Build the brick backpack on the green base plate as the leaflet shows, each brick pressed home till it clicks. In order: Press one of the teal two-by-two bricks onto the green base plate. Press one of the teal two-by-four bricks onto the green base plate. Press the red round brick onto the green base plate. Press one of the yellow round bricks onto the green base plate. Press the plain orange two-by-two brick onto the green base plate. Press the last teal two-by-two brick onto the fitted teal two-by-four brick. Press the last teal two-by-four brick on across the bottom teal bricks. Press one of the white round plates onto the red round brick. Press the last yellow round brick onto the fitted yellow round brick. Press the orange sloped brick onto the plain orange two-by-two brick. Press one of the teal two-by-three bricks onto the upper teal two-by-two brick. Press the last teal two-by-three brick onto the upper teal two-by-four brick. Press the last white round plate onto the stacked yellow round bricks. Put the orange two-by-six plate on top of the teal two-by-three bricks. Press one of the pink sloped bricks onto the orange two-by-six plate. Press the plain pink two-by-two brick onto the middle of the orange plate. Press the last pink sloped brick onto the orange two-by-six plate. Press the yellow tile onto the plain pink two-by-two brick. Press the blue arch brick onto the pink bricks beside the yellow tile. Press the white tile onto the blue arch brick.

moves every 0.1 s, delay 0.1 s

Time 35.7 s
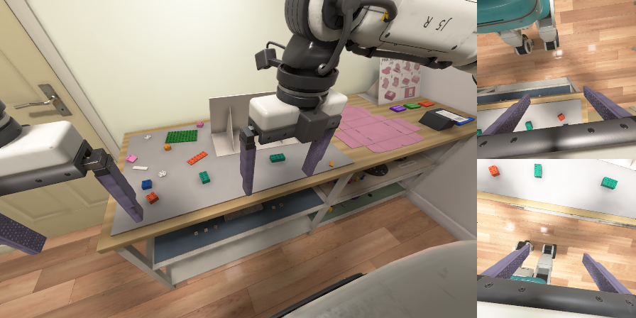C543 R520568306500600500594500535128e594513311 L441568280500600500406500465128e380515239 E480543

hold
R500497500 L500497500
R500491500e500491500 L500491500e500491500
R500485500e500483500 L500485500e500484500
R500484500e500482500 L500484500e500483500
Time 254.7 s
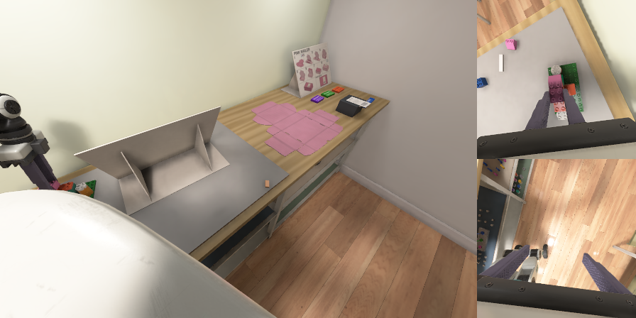C546 R611568242500600500577500437128e624529174 L343618331488597479461515591031e371529276 E530546

L500505499
L501505500
L501505501
L500505501
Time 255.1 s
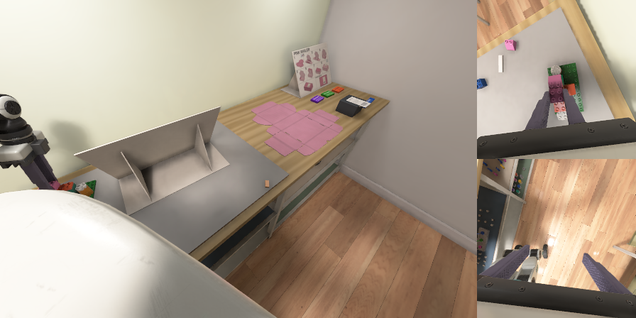C546 R611568242500600500577500437128e624529174 L343618331488597479461514591031e370529276 E530546

L499505500
hold
L500506499
hold
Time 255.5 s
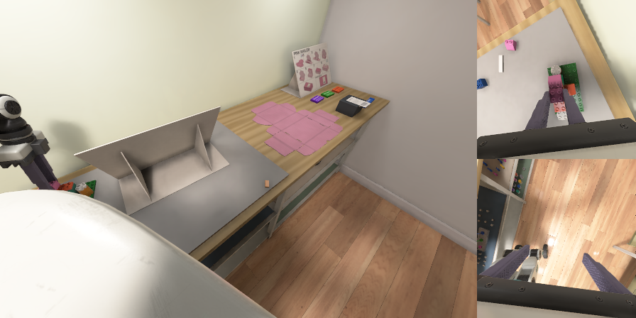C546 R611568242500600500577500437128e624529174 L343618331488597479461515591031e370529277 E530546

L500508500
L500511500
L500514500
L500518500
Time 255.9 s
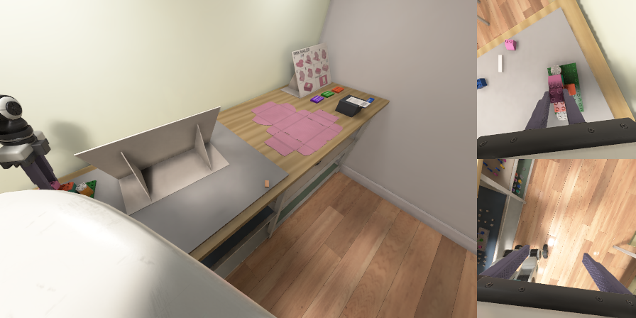C546 R611568242500600500577500437128e623529175 L342618331487597480461514591031e370529277 E530546

L500521501
L499520501
hold
L499510502
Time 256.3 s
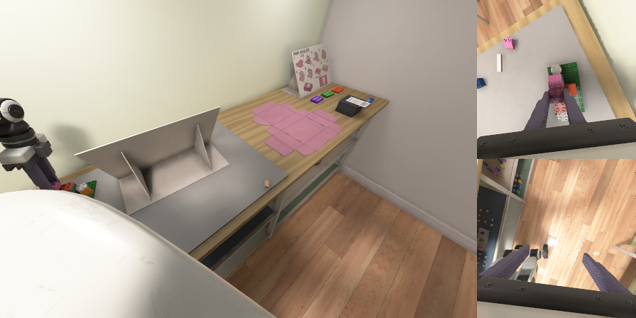C546 R611568243500600500577500437128e623529175 L343620331488597480461514591033e370529278 E530546

L498506502
R498498502 L499504502
L499502501
hold
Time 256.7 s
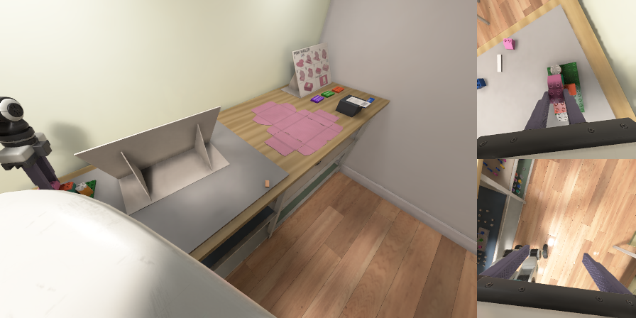C546 R611568242500600500577500437128e624529174 L343619331488597479461515591032e371529277 E530546

hold
hold
L500502500
L500504500
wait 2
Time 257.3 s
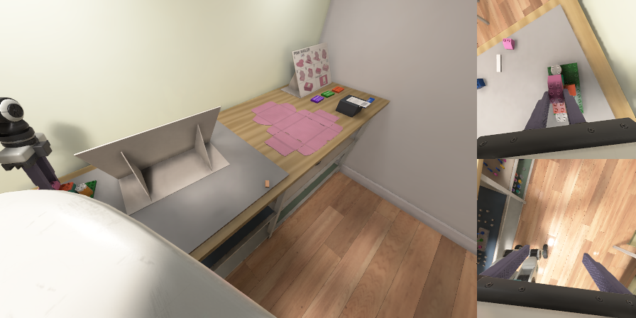C546 R611568242500600500577500437128e624529174 L343620331488597479461515591032e371529277 E530546

hold
L500504500500500499512
L500503500
hold
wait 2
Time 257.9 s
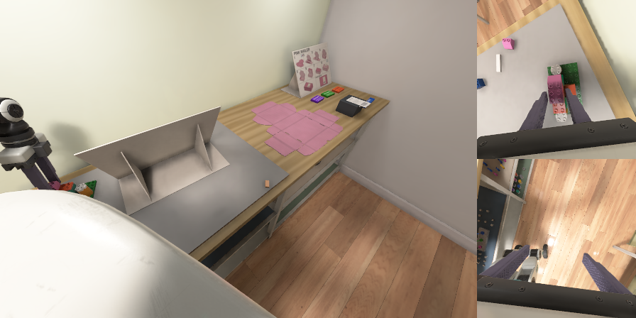C546 R611568242500600500577500437128e624529174 L343620331489597479462515591044e371529277 E530546

hold
hold
hold
L500493500
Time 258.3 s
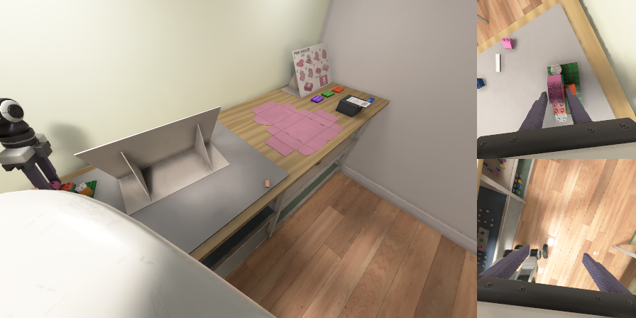C546 R611568242500600500577500437128e624529174 L343621331489597479461515591044e371529277 E530546

L500486500
L500484500
L500485500501499499500
L501491500504500498500
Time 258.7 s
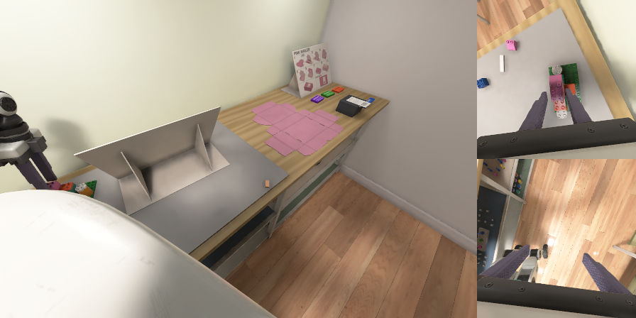C546 R611568242500600500577500437128e624529174 L343615331489597480461515591044e371528276 E530546

L501497500508500496500
L501500499510500494500
L500500500511500494500
L500500500509500495500
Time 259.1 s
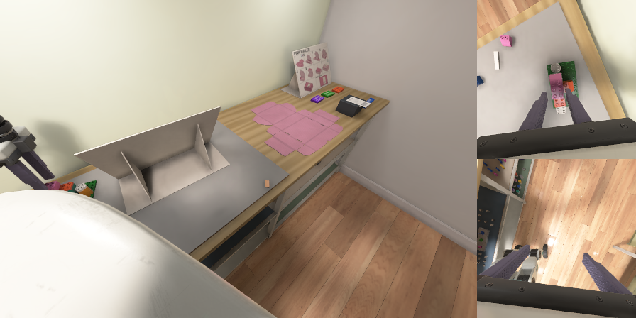C546 R611568242500600500577500437128e624529174 L343613331496600492462506592044e369527269 E530546

L501500500506500496500
hold
hold
L500500500500500500500
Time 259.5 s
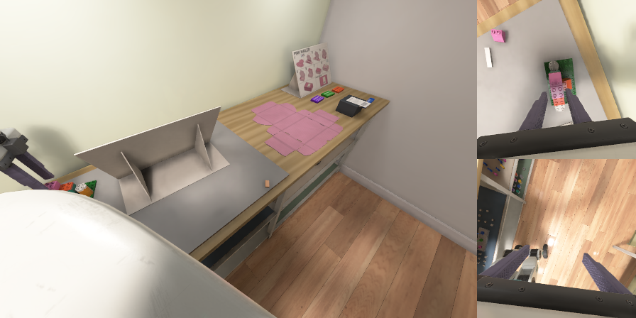C546 R611568242500600500577500437128e624529174 L344613331500600499462501592044e368527263 E530546

L500500500500500500460
L500500500500500500460
L500500500500500500460
hold
L500500500500500500463
hold
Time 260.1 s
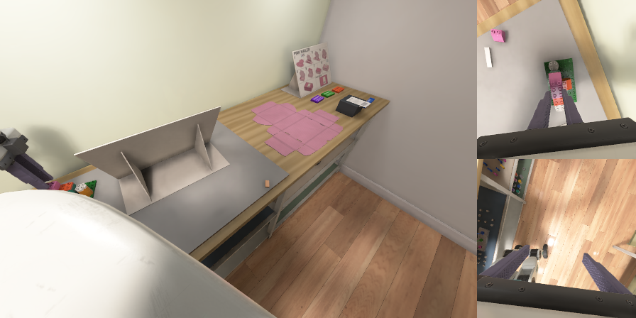C546 R611568242500600500577500437128e624529174 L344613331500600499462501592015e368527263 E530546

hold
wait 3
L500503500
L500505500
L500505500
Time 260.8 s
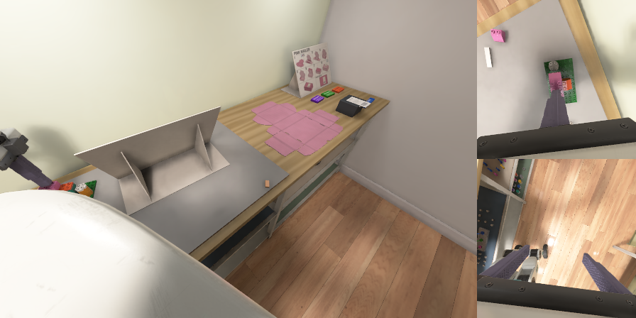C546 R611568242500600500577500437128e624529174 L344614331500600499462501592000e368527263 E530546

L500504500
L500506500
L500511500
L499514501
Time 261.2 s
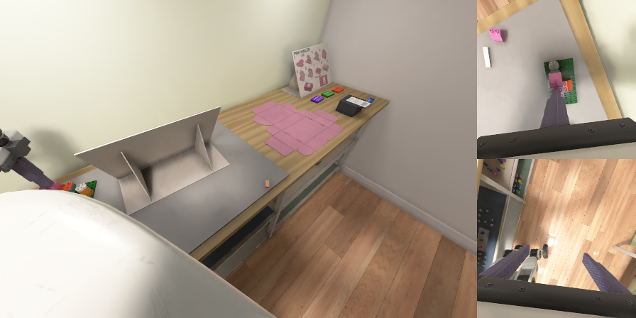C546 R611568242500600500577500437128e624529174 L343615331500600499462501592000e368528264 E530546

L499516501
hold
hold
L499512501
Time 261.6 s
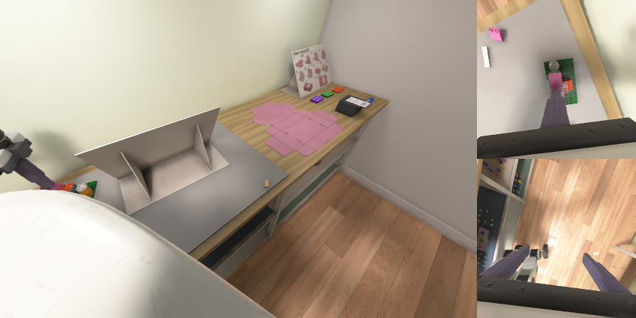C546 R611568243500600500577500437128e623529175 L343616332500600500462500592000e367528265 E530546

L499507501
L499505501
L499503501
hold
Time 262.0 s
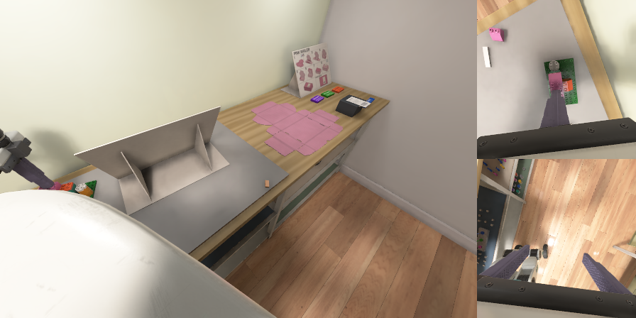C546 R611568242500600500577500437128e624529174 L344616331500600499462501592000e368528264 E530546

hold
L496497495500501500500
L492493486500502500540
L486497473501503500540e499498475
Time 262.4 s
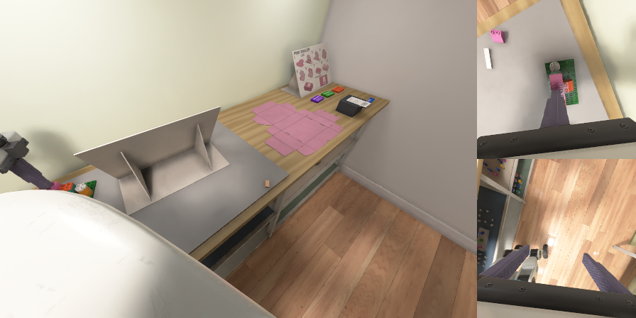C546 R611568242500600500577500437128e624529174 L343615329500600499463501593000e369527263 E530546

L480505462501505500540e499501471
L478511457500506500540e500503471
L477513456499506500540
L477513455500506500532
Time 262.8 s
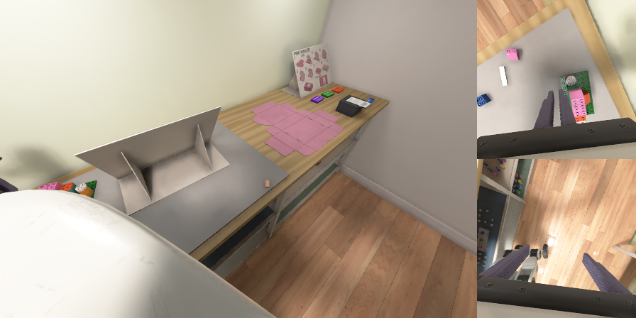C546 R611568242500600500577500437128e624529174 L334618312500600499470501595023e368528251 E530546

L477512455500506500500
L477513454500505500500
L477513455500505500500
L478513457500506501500
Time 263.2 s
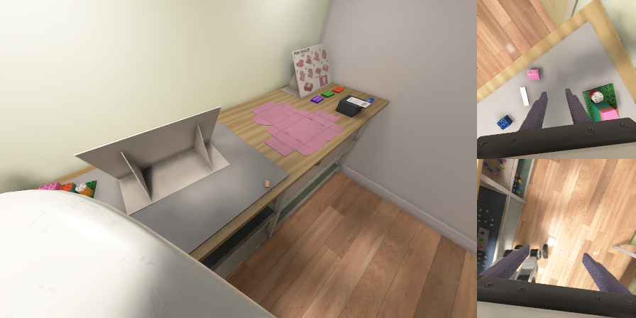C546 R611568242500600500577500437128e624529174 L324623292501600500478500598044e370530240 E530546

L480514461499506501500
L485514471
L491513483500502500500
L496508492
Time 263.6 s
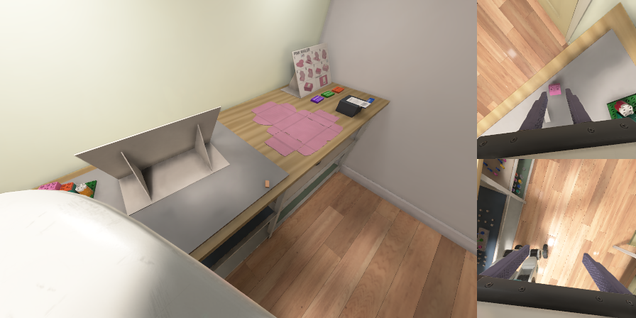C546 R611568242500600500577500437128e624529174 L316629278500600499485501599044e371535234 E530546

L498503497
hold
hold
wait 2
L503508503
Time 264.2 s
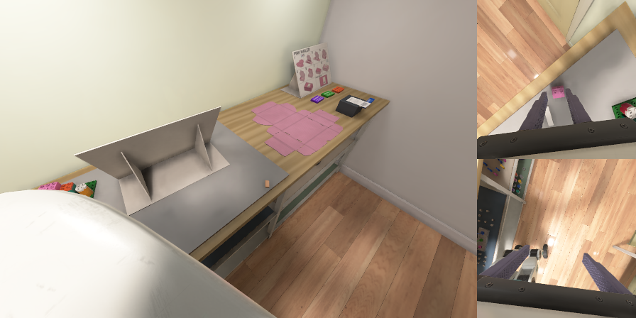C546 R611568242500600500577500437128e624529174 L316631276500600500486500599044e371537233 E530546

L505516504
L503517503
L500514501
L500508500
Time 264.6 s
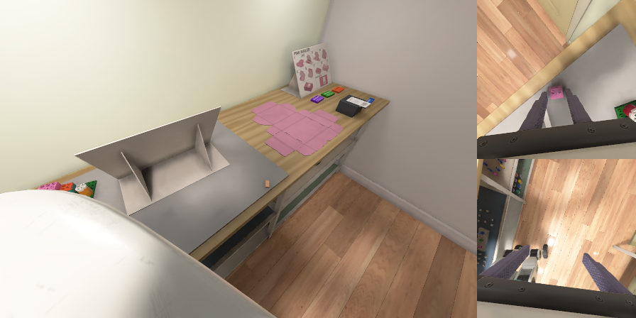C546 R611568242500600500577500437128e624529174 L317636277500600500486500599044e371539234 E530546

hold
hold
L500500500500500500460
L500500500500500500460
L500500500500500500460
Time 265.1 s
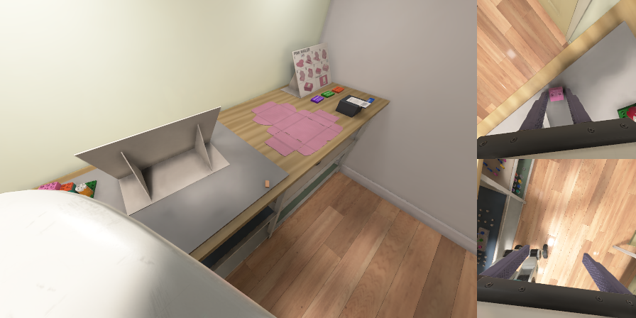C546 R611568242500600500577500437128e624529174 L317638277500600500486500599044e371541234 E530546

hold
L500500500500500500466
hold
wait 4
L500489500
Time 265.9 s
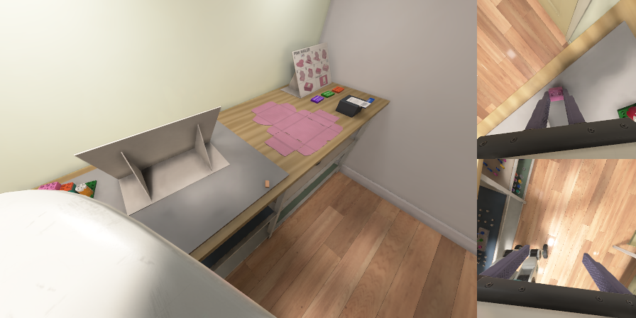C546 R611568242500600500577500437128e624529174 L317638277500600500486500599031e371541234 E530546

L501477502
L506468509500499500500
L512464519500497500500
L519472531500495500500
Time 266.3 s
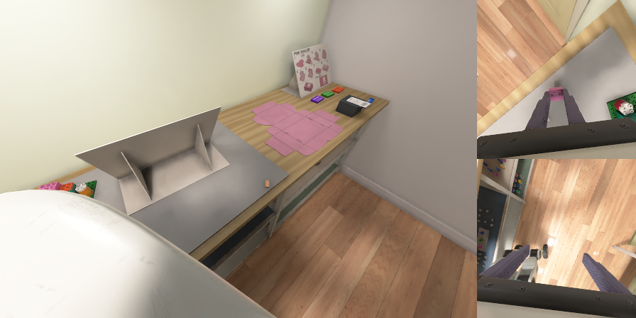C546 R611568242500600500577500437128e624529174 L319627280500600500485500599031e371535233 E530546

L524483540500494499500
L526488545500494499500
L527489545500494499500
L527489544500493500500
